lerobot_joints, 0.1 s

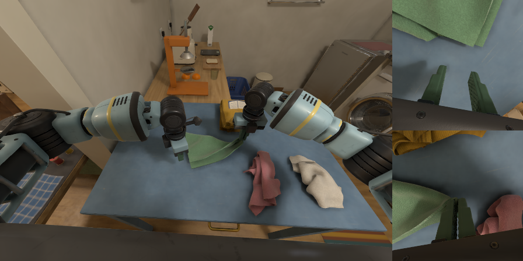R joints 95 31 -72 85 72 -96 49, 560 -179 881, 0 -1 -100, 3 -100 1, 5. L joints 102 27 -87 104 79 -90 10, 463 85 882, 0 1 -100, -92 -40 -1, 34. Torso joints 426. Base. Head 3 48. Camera 182 4 1333, 67 3 -74, 5 -100 0
{"right_j1.pos": 95.0, "right_j2.pos": 30.7, "right_j3.pos": -72.4, "right_j4.pos": 85.1, "right_j5.pos": 72.4, "right_j6.pos": -95.8, "right_j7.pos": 49.4, "right_grip.pos": 4, "left_j1.pos": 102.5, "left_j2.pos": 26.9, "left_j3.pos": -87.2, "left_j4.pos": 103.6, "left_j5.pos": 78.6, "left_j6.pos": -90.1, "left_j7.pos": 10.2, "left_grip.pos": 31, "t1.pos": 426.3, "forward.pos": 0.0, "left.pos": 0.0, "turn_left.pos": 0.0, "pan.pos": 3.0, "tilt.pos": 48.0}

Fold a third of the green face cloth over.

{"right_j1.pos": 95.0, "right_j2.pos": 30.7, "right_j3.pos": -72.4, "right_j4.pos": 85.1, "right_j5.pos": 72.4, "right_j6.pos": -95.8, "right_j7.pos": 49.4, "right_grip.pos": 6, "left_j1.pos": 101.3, "left_j2.pos": 23.1, "left_j3.pos": -87.8, "left_j4.pos": 100.2, "left_j5.pos": 77.0, "left_j6.pos": -89.3, "left_j7.pos": 10.9, "left_grip.pos": 31, "t1.pos": 426.2, "forward.pos": 0.1, "left.pos": -0.2, "turn_left.pos": 0.0, "pan.pos": 3.0, "tilt.pos": 48.0}
